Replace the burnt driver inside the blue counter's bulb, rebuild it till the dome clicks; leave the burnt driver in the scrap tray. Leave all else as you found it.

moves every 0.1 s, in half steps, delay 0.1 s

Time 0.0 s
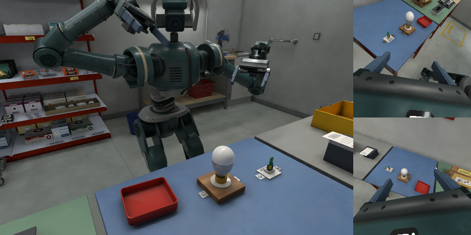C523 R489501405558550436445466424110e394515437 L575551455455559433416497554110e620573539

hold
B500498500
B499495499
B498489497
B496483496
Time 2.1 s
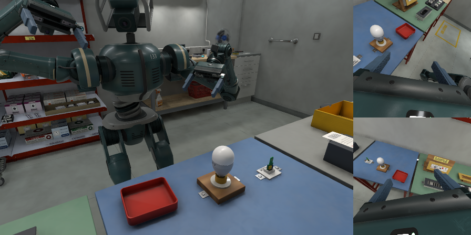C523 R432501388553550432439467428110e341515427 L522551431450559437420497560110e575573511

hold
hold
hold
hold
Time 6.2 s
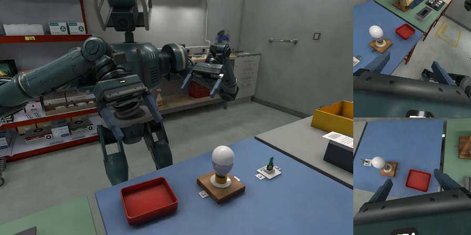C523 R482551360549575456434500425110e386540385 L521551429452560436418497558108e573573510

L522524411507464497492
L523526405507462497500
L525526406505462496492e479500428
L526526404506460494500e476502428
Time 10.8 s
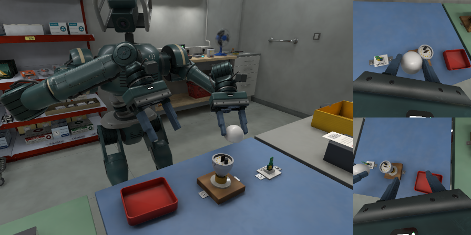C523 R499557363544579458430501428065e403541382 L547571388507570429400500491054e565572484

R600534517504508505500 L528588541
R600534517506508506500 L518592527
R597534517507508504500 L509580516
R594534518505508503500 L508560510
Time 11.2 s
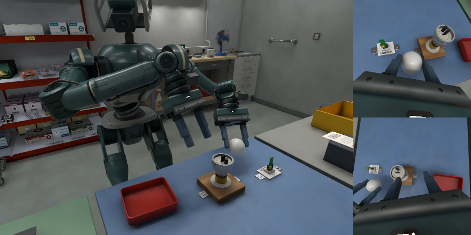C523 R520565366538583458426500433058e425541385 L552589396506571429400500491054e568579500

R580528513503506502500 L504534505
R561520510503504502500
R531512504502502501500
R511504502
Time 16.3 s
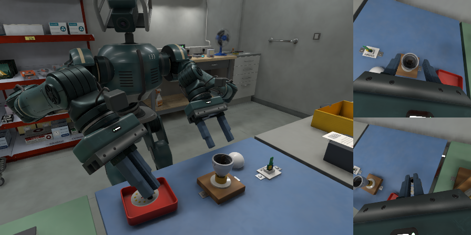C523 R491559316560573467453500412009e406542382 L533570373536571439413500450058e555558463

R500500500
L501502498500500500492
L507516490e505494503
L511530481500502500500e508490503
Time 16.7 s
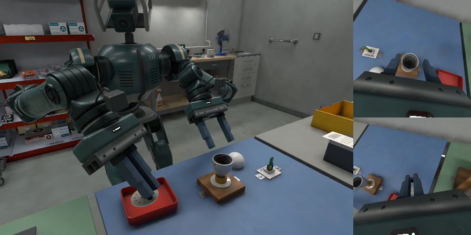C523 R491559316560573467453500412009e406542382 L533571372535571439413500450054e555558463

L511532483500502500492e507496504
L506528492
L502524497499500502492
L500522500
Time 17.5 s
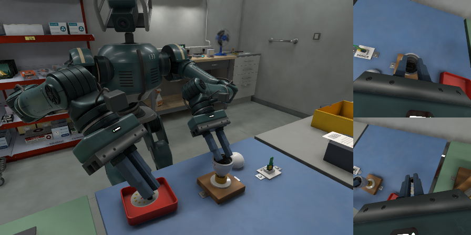C523 R491559316560573467452500412009e406542382 L535579369535571438413500451026e556559464

hold
L500500500500500500492
hold
L500500500500500500495
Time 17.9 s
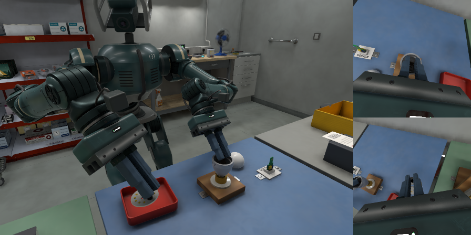C523 R491559316560573467452500412009e406542382 L535579369535571438413500451013e556559464

hold
L500500500500500500495
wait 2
L500486500
L500468500
L498444499
L496430499500502500500
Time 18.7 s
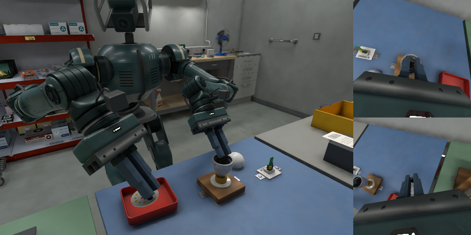C523 R491559316560573467452500412009e406542382 L535576369535571438413500451013e556558464

L477430494500512500500
L455444489500522500500
L437470482500530500500
L430494479500534500500
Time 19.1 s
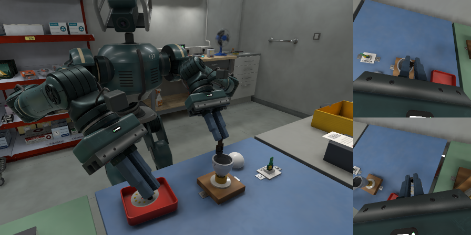C523 R491559316560573467452500412009e406542382 L530563368529571436409500458013e555551460

L429508481500536500500
L426512481500538500500
L424514480500538500500
L420518479500536500500
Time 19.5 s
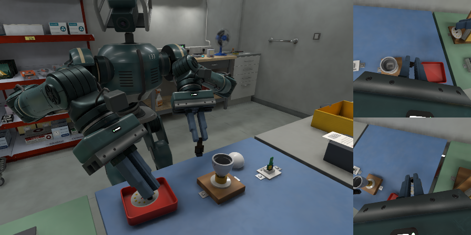C523 R491559316560573467452500412009e406542382 L515563364512571430401500483013e552551457

L415528479500534500500
L411540478500534500500
L414556478500528500500
L421564481500518500500
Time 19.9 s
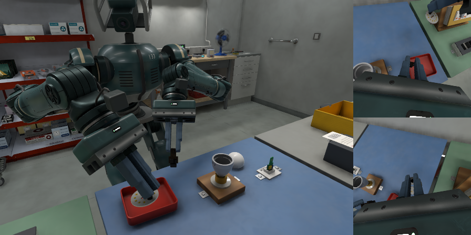C523 R491559316560573467452500412009e406542382 L498569359494571430400500509013e545553454

L438558485500510500500
L459546489
L480526494
L494510498
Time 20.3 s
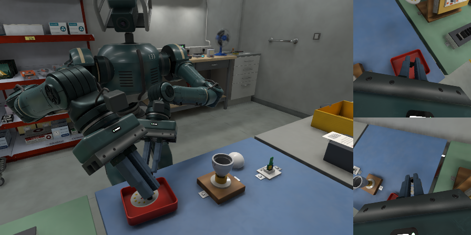C523 R491559316560573467452500412009e406542382 L484580355487571431402500518013e537558451

hold
hold
L502520501
L502540501
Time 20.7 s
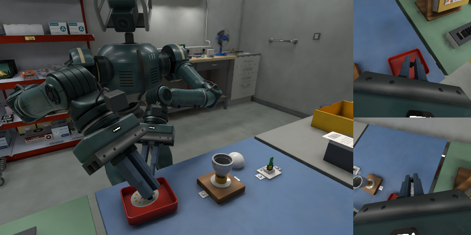C523 R491559316560573467452500412009e406542382 L483582355487571431402500518013e537559450

L501546498
L501536498
L500526500
L500520500500500500513
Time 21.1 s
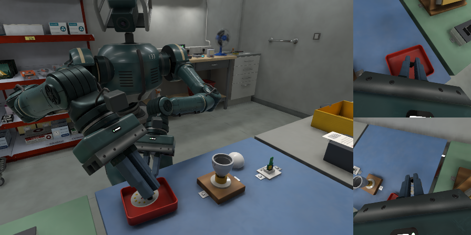C523 R491559316560573467452500412009e406542382 L483591355487571431402500518013e536563452

L500510500
hold
hold
hold
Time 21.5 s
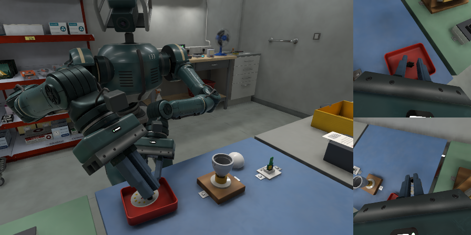C523 R491559316560573467452500412009e406542382 L483592355487571431402500518026e536564452

hold
L503472499500498500540
L511444502500496500540
L539432514499488502539
L574440526497478501500
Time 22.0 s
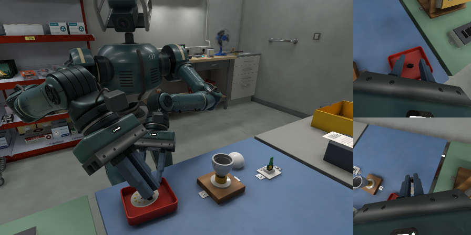C523 R491559316560573467452500412009e406542382 L485585356489571430401500516043e537561452

L597448532497472501500
L601458532500470500500
L606472533500470500500
L606484536500470500500
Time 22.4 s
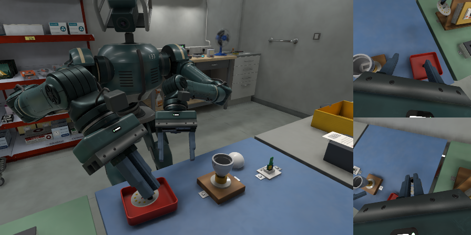C523 R491559316560573467453500412009e406542382 L505575362503570428400500496068e548558457

L608494537500472500500
L608498537503472499500
L611500536503472499500
L608502537502472501500
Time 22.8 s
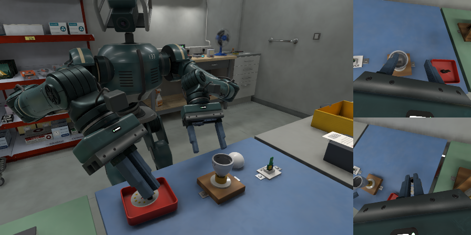C523 R491559316560573467453500412009e406542382 L528573370518570431403500475068e558558466

L608504537500474500500
L607508538500476500500
L605516537500480500500
L603522536500484500500
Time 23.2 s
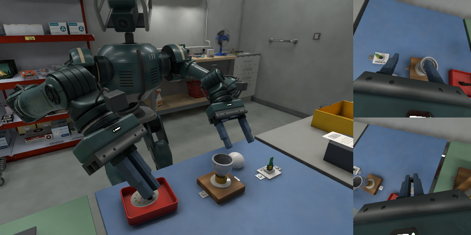C523 R491559316560573467452500412009e406542382 L551574379530570436410500457068e567559476

L600532534503490499500
L594536532503494499500
L577536528500496500500
L558530522
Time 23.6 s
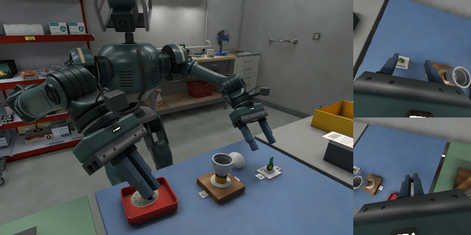C523 R491559316560573467452500412009e406542382 L571581386534571438413500451068e573560488

L529518510
hold
L500500500
hold
L501500498500500500492
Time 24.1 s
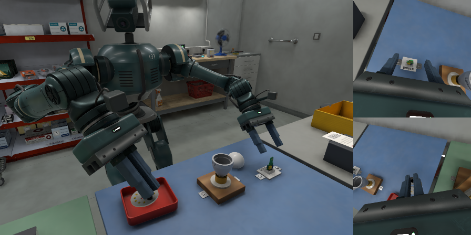C523 R491559316560573467452500412009e406542382 L577584388535571438413500451068e574561493

L504510491
L506520485
L506526485500500500492
L502522489
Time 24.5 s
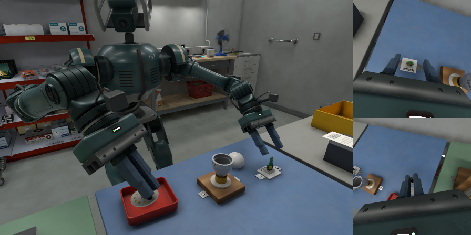C523 R491559316560573467452500412009e406542382 L578586386535571438413500451060e574562492

L501518496500500500492
L500516500
L502516501500500500492
L502516501
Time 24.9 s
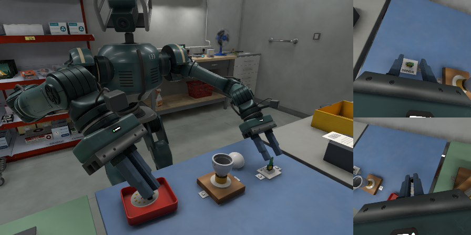C523 R491559316560573467452500412009e406542382 L578591385534571438413500451044e573564492

L500510500500500500492
hold
L500500500500500500496
L500500500500500500492
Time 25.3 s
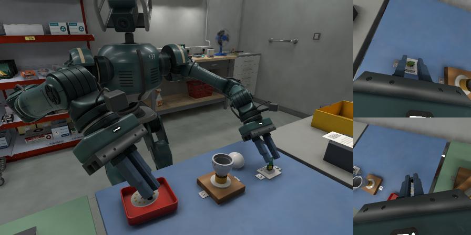C523 R491559316560573467452500412009e406542382 L578593385534571438413500451028e573564492

L500500500500500500492
L500500500500500500492
L500500500500500500493
hold
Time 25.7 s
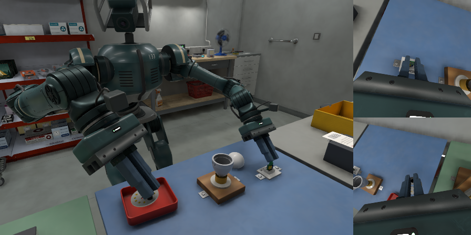C523 R491559316560573467452500412009e406542382 L578593385534571438413500451014e573564492

hold
L500500500500500500495
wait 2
L500484500
L498466499
L491446496
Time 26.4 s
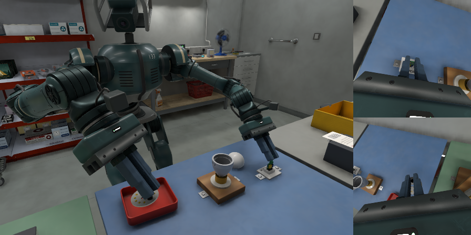C523 R491559316560573467452500412009e406542382 L578591385534571438413500451013e573564492

L476436493
L451430484
L426436474
L415440469
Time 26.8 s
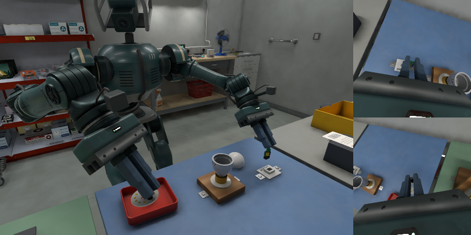C523 R491559316560573467452500412009e406542382 L571577382534571438413500451013e573560487

L412444469
L409450467
L405460465
L403480466
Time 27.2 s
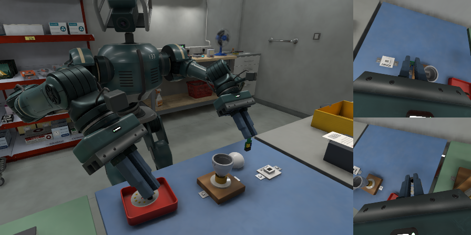C523 R491559316560573467452500412009e406542382 L552566375534571438413500451013e566555473

L406500468
L436530476
L470552487
L492558497
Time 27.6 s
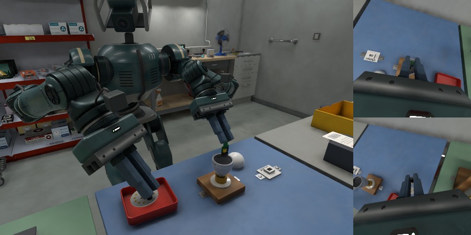C523 R491559316560573467452500412009e406542382 L536568370535571439413500451013e556554462

L497546501
L500526500
L500510500
hold
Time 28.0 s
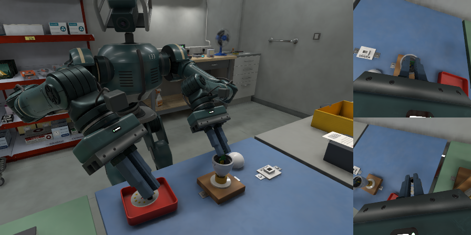C523 R491559316560573467452500412009e406542382 L535576369535571438413500451013e556559463

hold
L500504500
L503508499
L503512499
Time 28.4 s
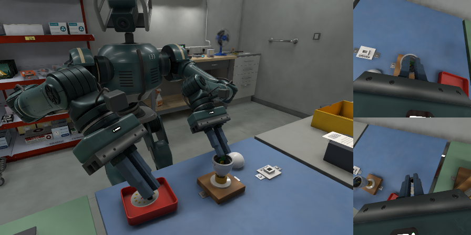C523 R491559316560573467452500412009e406542382 L535577369534571438413500451013e556559464

L500514500
L499514502
L500512500
L500508500
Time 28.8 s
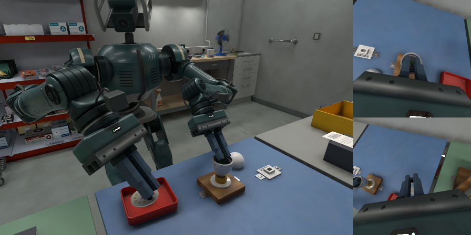C523 R491559316560573467452500412009e406542382 L535580370535571438413500451013e556560464

hold
hold
R509502516503508502500 L500502500500500500511
R518504531506518506500 L500500500
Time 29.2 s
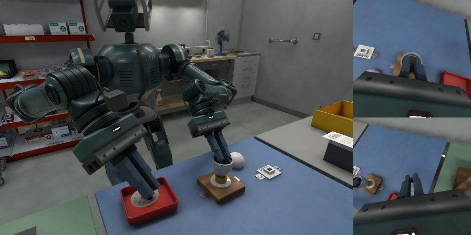C523 R491559316560573467452500412009e406542382 L535580369535570438413500451013e556561464

R525504548508526510500 L500482500
R528504558510530514500 L499462502500500500534
R529504561510532514500 L492454512
R530504559511532512500 L488458521
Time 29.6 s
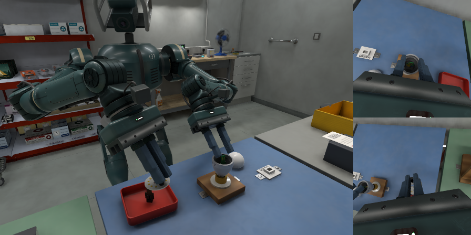C523 R497560327547580462436501423009e408541382 L535575370535570438413500451037e556559464

R524504550509528511500 L492474516
R519502537506520509500
R509502518504510505500
R503502507502504501500
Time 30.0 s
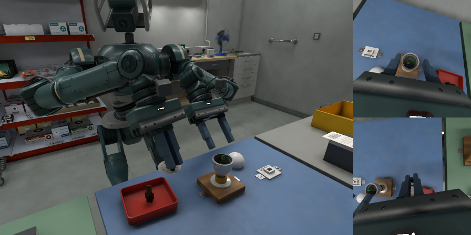C523 R501560336534585459424500435009e415538383 L533571372535570438413500451058e557557463

L499500502
hold
L502502504500502500528
L511506519500510500500
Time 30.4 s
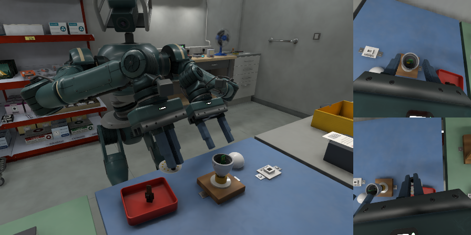C523 R501561337534585459423500436009e416538383 L533571373535570438413500451059e557557464

R503500502 L521510541500520500500
R520502516 L533514561500530500500
R542506531 L538518572502536501500
R561508546 L544528581502536501500
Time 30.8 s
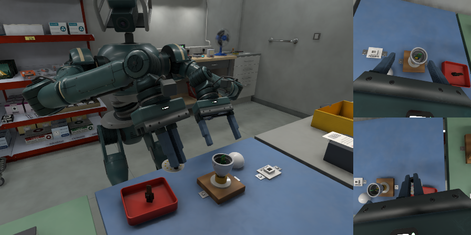C523 R504561339534585459423500436009e417538383 L538573382524570433406500466086e565559474

R571510555 L545538586500534500500
R578510560 L544552585500528500500e544502628
R579510561 L541560578500520500500
R579510561 L535558562500512500500
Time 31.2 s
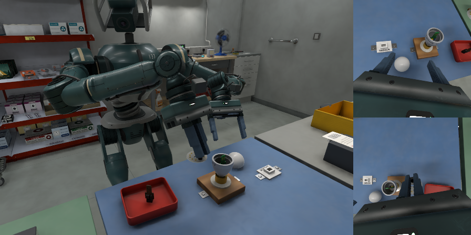C523 R519563350534585459423500436009e429538385 L547582400508571430401500488086e576561500

R576510559 L526548544
R566514552 L513528521
R554522541 L506510506
R534532525 L500502500
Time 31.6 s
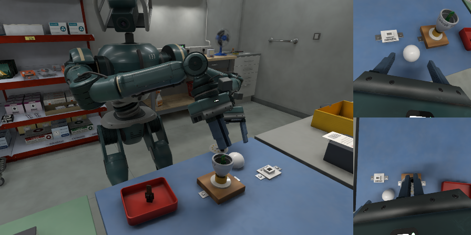C523 R534566362534585459423500436009e443537391 L552590408506570429400500492086e578562515

R515534510 L500500500
R503524502
hold
hold
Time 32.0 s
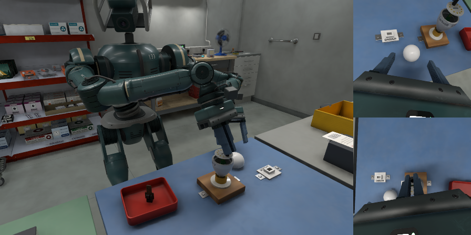C523 R538572364534585459423500436009e446540393 L552591408506570429400500492086e578562515

hold
R498504499 L501514484500500500492
R498508499 L503528471
R498512499 L504532466500500500492
R500512500 L503526471
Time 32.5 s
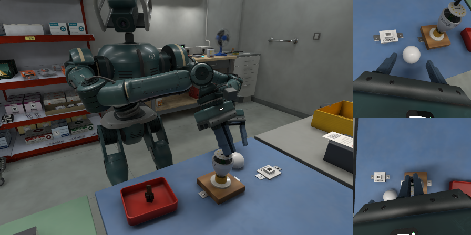C523 R538572364534585459423500436009e446540393 L552593405506571429400500492078e578563513

R499514502 L501524477
R499514502 L502522479
R500512500 L502520479
R500510500 L501518481
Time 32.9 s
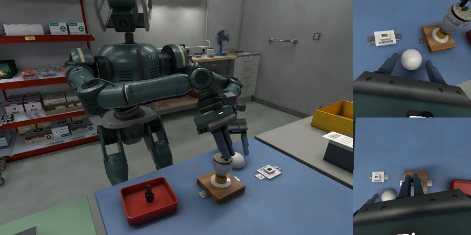C523 R537575364534585459423500436009e445542393 L553599399506570429400500492073e576566509

L501512488
R500502500
hold
hold
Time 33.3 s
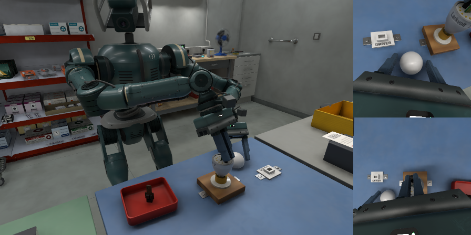C523 R537577364534585459423500436009e445543393 L553601397506570429400500492073e575568506

hold
R500506500 L502500501500500500460
R500510500500500500535 L502500501500500500460
R500508500 L500500500500500500460
L498500499500500500460
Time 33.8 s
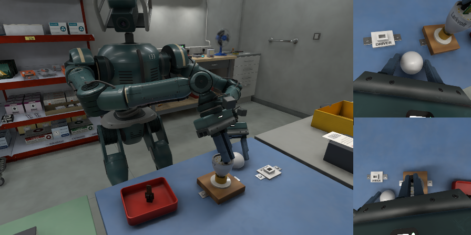C523 R537578364534585459423500436013e445543393 L553601397506570429400500492060e575568507

L500500500500500500490
L500500500500500500490
L500500500500500500490
L500500500500500500490
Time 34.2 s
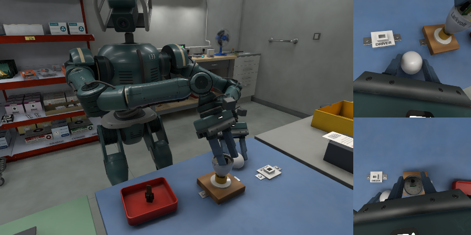C523 R537578364534585459423500436044e445543393 L553601397506570429400500492054e575568507

hold
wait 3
R500478500
R496454499500500500526 L500496500
R477436499498498499500 L498474499
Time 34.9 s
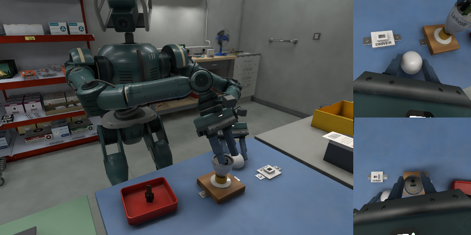C523 R537575364534585459423500436044e445543393 L553601397506570429400500492054e575568507

R450436495497496498500 L498448496
R421452492496494495500 L490426486
R403472490494494494500 L482412476e503466453
R391484489494494494500 L476406467e501462445
